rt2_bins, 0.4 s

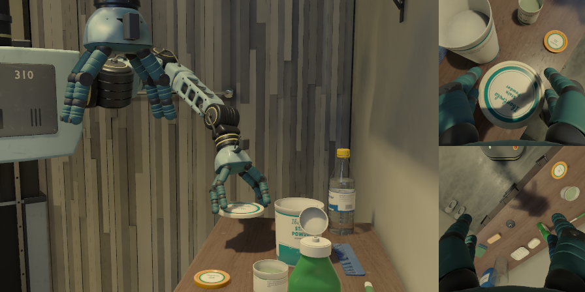R 497 86 340, 0 0 -100, 0 100 0, 112, tips 19 -66 131, 19 66 131, -19 66 131, -19 -66 131. L 289 454 111, 53 -10 -84, -19 -98 0, 90, tips 19 55 132, 19 -52 133, -19 -61 131, -19 61 131. Camera 1068 -141 372, -82 56 -13, 56 83 0

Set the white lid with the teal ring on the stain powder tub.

0 128 128 128 128 128 128 0 128 128 128 128 128 128 128 128 128 128 128 128 147 142 163 129 128 139 50 128 128 128 128 128 128 128 128 128 128 128 128
